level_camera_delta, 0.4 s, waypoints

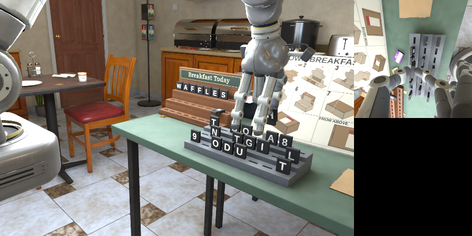R 236 175 695, 23 94 23, -67 33 -67, 6, tips 0 -17 176, 30 111 167, 0 13 178, -30 111 168. Base. Camera 340, 0 29 96, 100 -1 0

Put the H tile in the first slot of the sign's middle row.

R429496630500500500494t500503499i500500500m500496498r500500500 B500500500
